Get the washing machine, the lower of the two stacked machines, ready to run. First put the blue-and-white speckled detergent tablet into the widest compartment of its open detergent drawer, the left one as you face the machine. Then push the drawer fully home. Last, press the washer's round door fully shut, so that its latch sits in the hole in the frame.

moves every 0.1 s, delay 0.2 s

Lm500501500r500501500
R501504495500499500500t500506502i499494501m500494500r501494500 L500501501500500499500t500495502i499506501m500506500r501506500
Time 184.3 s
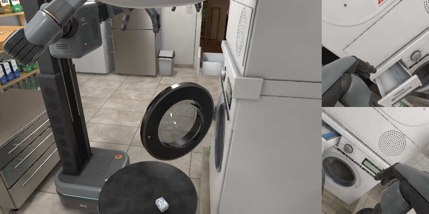C528 R483529447501600500598499482096t517487622i529606624m506607625r482607621e398539418 L532522538499600500402499517096t517513622i529394623m506393625r482393621e479513621

R503511488499497500500t500511502i499489501m500488500r501488500 L500503502499500496500t500489502i499511501m500512500r501512500
R505519478497495500500t500512501i499488501m500488500r501488500 L501506504498500493500i499512501m500512500r501512500
R507526469497494500500t500512500i499488500m500488500r501489500 L501508506498501490500t500489500i499512500m500512500r501512500
R508532464496493500500t500510500i499490500m500489500r501490500 L501510508498501488500t500490500i499512500m500512500r501512500
R508533462496492500500t500504500i500496500m500495500r500495500 L501511508497501487500t500490500i499511500m500512500r501512500
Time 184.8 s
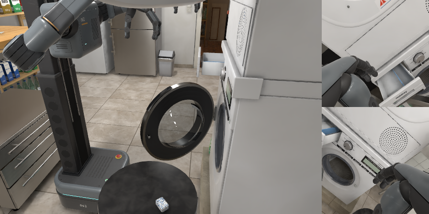C528 R485535440501600497599499488079t517499624i528594625m506595625r483594621e396543418 L532524539507600498402508518080t517502624i528406625m506405625r483406621e479514623

R509533462496492500500m500500499r500496500 L500512508497501487500t500489500i499511500m500512500r501512500
R509533462496492500500t500510500i500496500m500498500 L501512508497501487500t500490500i499506500m500510500r501506500
R508533462496492500500t500502500i500498500 L501512508497501486500t500491500i500505500m500505500r500505500
R508533462495493500500t500507500i500496500m500497500 L501512508497501486500t500498500i500503500r500504500
R509533462495493500500t500497500i500501500m500499500 L501513508497501487500t501486498i499512498m500505499
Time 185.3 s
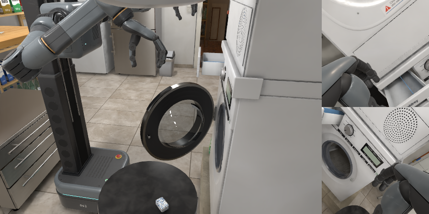C528 R490553419501600491600499503060t517510624i527585625m506587624r484586621e391554420 L533530543532594492407533518047t517486624i526422625m506423625r485422621e474521635

R509533462496492499500 L502513508497501487500t500497500i500502500m500501500
R509533462496492499500 L502513508497501487500t500490498i500505499m500504499
R509533463496492499500 L501513508497501487500t499504500i500496500m500499500e488511516
R508532463495492499500 L502512508497501486500i500497500
R508532462495492499500 L502512508498501486500
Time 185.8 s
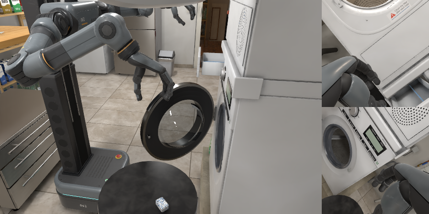C528 R495572397504599484598499518061t517508624i527585625m506585624r484586621e391558422 L535537547555582486419557518031t517476623i526430624m506427624r485425621e468529645

R509532462496492499500 L502513508497501486500
R509533462496492499500 L502514508497501487500
R509532462496493498500 L502513508497501487500
R509531463496493498500 L502511507498501488500
R507525469496493499500 L501509506498501490500
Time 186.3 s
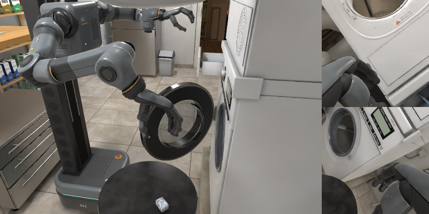C528 R500592373509597477594499534061t517508624i527585625m506585624r484586621e403559423 L536544552575563480439578515039t517481623i526426624m506426624r485425621e460539652

R506518478497495499500 L501507504498501493500
R503510487498498499500 L501504503499500496500
hold
R500499499499500500500
R500499500
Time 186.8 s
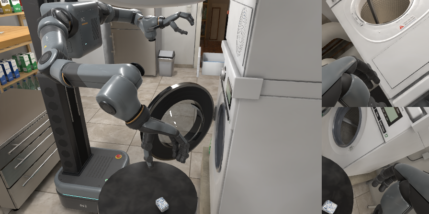C528 R503601362512596474591500541061t517508624i527585625m506585624r484586621e415556425 L537546554582553478449585513039t517481623i526426624m506426624r485425621e458543654

hold
R500502500 L500502500
R500507500e500507500 L500507500e500503501
R500514500e499515499 L500514500e500511501
R500520500e499521499 L500520500e500519500
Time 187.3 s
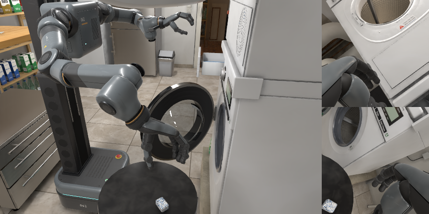C528 R503602362512596473591500541061t517508624i527585625m506585624r484586621e415556425 L537547554582553478449585513039t517481623i526426624m506426624r485425621e458543653

R500524500e500523500 L500525500e499524500
R500526501e501522501 L500526500e499524500
R500521500e501519501 L500521500e500520500
R500517500e501518500 L500518500e500518500
R500516500e500518500 L499517500e500518501
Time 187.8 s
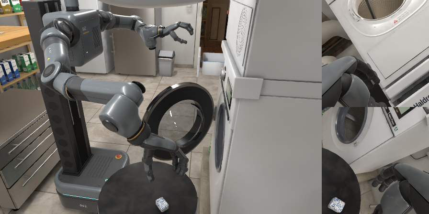C528 R503614362512596474591500541061t517508624i527585625m506585624r484586621e415567426 L537560554582553478449585513039t517481623i526426624m506426624r485425621e458553654

R500518500e500518499 L499517500e500518501
R500520500e500520500 L500519500e500519500
R500520500e500520500 L500520500e500520500
R500519500e500520500 L500519500e500520500
R499519500e500520500 L500520500e500520500
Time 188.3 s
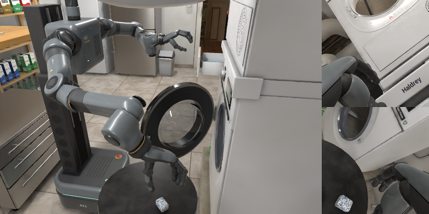C528 R503625362512596473591500541061t517508624i527585625m506585624r484586621e415578426 L537570554582553478449585513039t517481623i526426624m506426624r485425621e458563654

R499518500e500519500 L500518500e500518500
R500513500e499516499 L500513500e500515501
Re499510498 Le500509501
hold
hold
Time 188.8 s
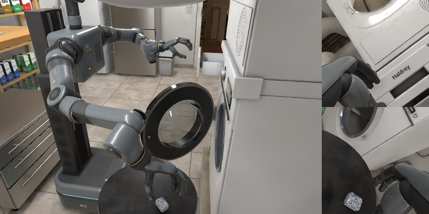C528 R503634362512596473591500541061t517508624i527585625m506585624r484586621e415588425 L537579554582553478449585513039t517481623i526426624m506426624r485425621e458573653

hold
hold
R500509502t500501500i500498500m500498500r500498500
R499517503t500503500i500496500m500495500r500495500
R499521503i500496500m500495500
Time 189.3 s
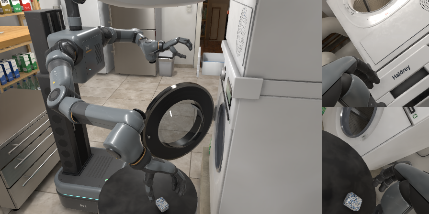C528 R503633362512596473591500541061t517508624i527585625m506585624r484586621e415589425 L537579554582553478449585513039t517481623i526426624m506426624r485425621e458574654

R499522503t500503500i500495500m500495500r500495500
R499521503500499500500t500503500i500495500m500495500r500495500
R499517502t500503500i500495500m500495500r500495500
R499510502t500503500i499495500m500495500r500495500
Rt500504500i499495500m500495500r500495500
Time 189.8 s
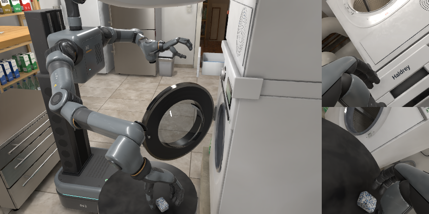C528 R503645364512596474591500542050t517512624i526578625m506578624r485578621e415593427 L537579554582553478449585513039t517481623i526426624m506426624r485425621e458574653

Rt500504500i499494500m500495500r500495500
Rt500505500i499494500m500495500r500495500
Rt500505500i499494500m500495500r500495500
Rt500505500i499494500m500495500r500495500
Rt500506499i499494499m500495500r500494500
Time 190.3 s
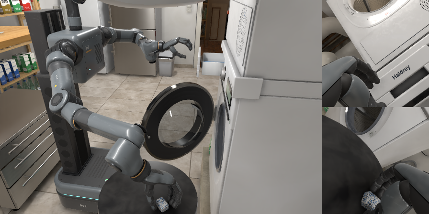C528 R502646364512596474591500542036t517518624i526570625m506570624r485570621e414594427 L537579554582553478449585513039t517481623i526426624m506426624r485425621e458574653

Rt500506499i499493499m500495500r500494500
Rt500501500m500499500r500494500
Rt500501500i500501500r500495500
Rt500507499i500499499m500498499
Rt501512498i500496499m500497499
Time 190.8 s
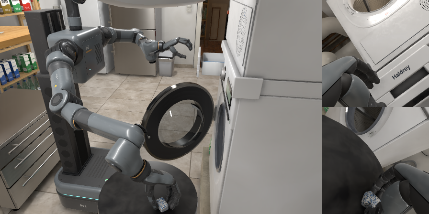C528 R502646364512596474591500542026t517522624i525563625m506565625r486562621e415594427 L537579554582553478449585513039t517481623i526426624m506426624r485425621e458574653

R500498500t501514497i499494498m500496498 Lt500498500i500502500m500502500r500503500
R500489500i499493498 Lt500495500i500504500m500504500r500505500
R501477501t500513497i499492498m500494498r500498500 Lr500505500
R503465508 Lt500496500i500504500m500504500r500505500
R505458516500499500500 Lt500497500i500504500m500504500r500505500
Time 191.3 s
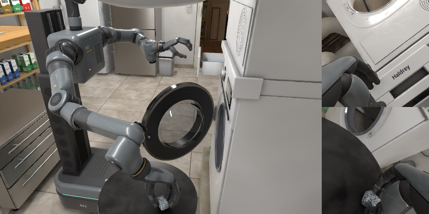C528 R502643364512596473591500542024t517525623i525564624m506566624r486559621e414594427 L537579553582553478449585513033t517478623i526429624m506428624r485429621e458574653

R509460527501497501500 Lt500497500i500504500m500504500r500505500
R513465536501496501500 Lt500497500i500504500m500504500r500505500
R515471541501496500500 Lt500497500i500504500m500504500r500505500
R515472543501496500500 Lt500497500i500504500m500504500r500505500
R514472543501496501500 Lt500497500i500504500m500504500r500506500
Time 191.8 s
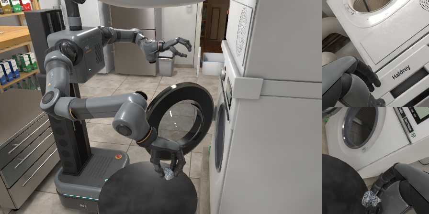C528 R507623378513596474589501546024t516525623i525564624m506565625r486558621e409591424 L537579554582553479449585513022t517473623i525435624m506434624r486437621e458574653

R515472543501496500500 Lt500496500i500504500m500504500r500506500
R516473543501496500500t502513497 Lt500496500i500504500m500504500r501506500
R515473543501496500500e511493500 Lt500496500i500504500m500504500r501506500
R515473543501496500500 Lt500496500i500504500m500504500
R515474543501495501500 Lt500496500i500504500m500504500
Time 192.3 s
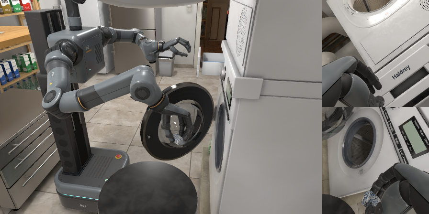C528 R516608402514596476585501552023t517525623i525564625m506565625r486557621e410591424 L537579554582553479449585513011t517468623i525441624m506441624r487445621e458574653

R516474544501495501500 Lt500496500i500504500m500504500
R516474544501496500500 Lt500496500i500505500m500504500
R515475545501496500500 Lt500496500m500504500
R515475545501496500500 Lt500496500
R516475545501496500500 Lt500496500
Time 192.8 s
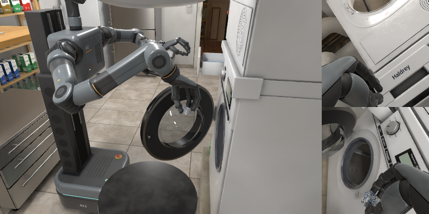C528 R525592429515597479580501560023t517525623i525564625m506565625r486557621e422586427 L537579554582553479449585513000t517462623i524448625m506447624r487449621e458574653

R516476544501495500500 Lt501492497i500506498m500502499
R516477545501495500500 Lt503479491i499513494m500506497
R516477545501496501500 Lt503475488i499516493m500508496
R516477545501496501500 Lt502484494i499511496m500505498
R515477546501496500500 Lt502493497i500505498m500502499
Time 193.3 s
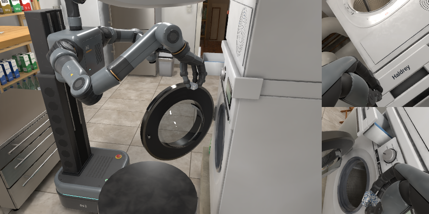C528 R533580452516597481575500566023t517525623i525564625m506565625r486557621e434582433 L537579554582553479449585513000t516457622i524449624m506450624r487449621e458574653

R516479546501496500500 Lt501501500i500501499m500499500
R516480547501496500500
R516482547501496500500
R517483547500496500500 Lt500499499i500502500
R517485548500496500500 Lm500501500
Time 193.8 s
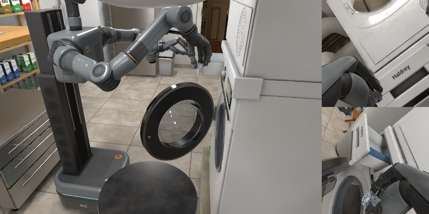C528 R543567480515598484570500572023t517525623i525564625m506565625r486557621e452571448 L537579554582553479449585513000t516459623i524448624m506449624r487449621e458574653

R517488549501496499500
R518491549501497499500
R518494549500497500500
R518497550
R519500550500498499500
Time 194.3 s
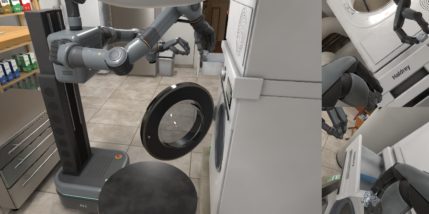C528 R552562505516598486565500576023t517525623i525564625m506565625r486557621e460564463 L537579554582553479449585513000t516460622i524448625m506450624r487449621e458574653

R519502548501498499500
R517502545501498499500
R514502536 Li500502499
R510501525500499499500 Lt501497500
R505500511
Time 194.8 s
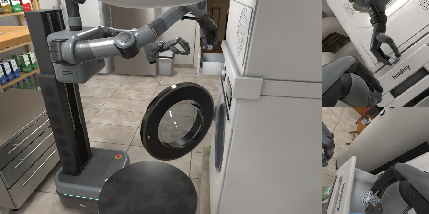C528 R562562531516598487562500578023t517525623i525564625m506565625r486558621e466553487 L537579554582553479449585513000t516460622i524449625m506450624r487449621e458574653

hold
R501500499
L500500500
hold
R499499500
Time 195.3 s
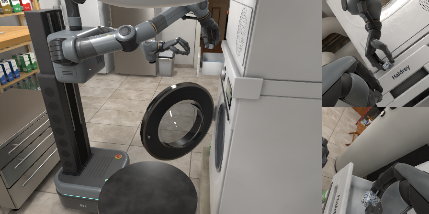C528 R564563536517598487562500579023t517525623i525564625m506565625r486557621e465548496 L537579553582553478449585513000t517459623i524448625m506450624r487449621e458574654

Rt503513497
R500505499
R500513501500500501500
R500520502 Lt500498499
R501525502
